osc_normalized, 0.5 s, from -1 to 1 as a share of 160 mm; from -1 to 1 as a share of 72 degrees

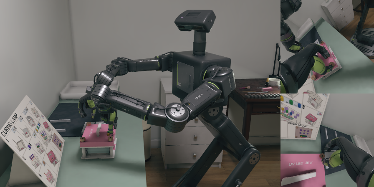R 581 -109 145, 0 0 -100, 66 -75 0, 32, tips 15 23 124, 23 70 125, 6 71 125, -10 40 66, -21 39 60. L 510 83 144, 0 0 -100, 42 91 0, 32, tips 15 -23 124, 23 -70 125, 6 -71 125, -10 -41 66, -21 -39 59. Base. Camera 782 1142 661, -34 -89 -31, -93 36 -2

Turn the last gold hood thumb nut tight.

[0.000, 0.002, -0.004, -0.001, 0.003, 0.201, 0.32, 0.000, 0.000, 0.000, 0.000, 0.000, 0.000, 0.000, 0.000, 0.000, 0.000, 0.000, 0.000, 0.000, 0.000, 0.000, 0.002, 0.000, -0.004, -0.002, -0.003, 0.201, 0.33, 0.000, 0.000, 0.000, 0.000, 0.000, 0.000, 0.000, 0.000, 0.000, 0.000, 0.000, 0.000, 0.000, 0.000, 0.000, 0.000, 0.000, 0.000]
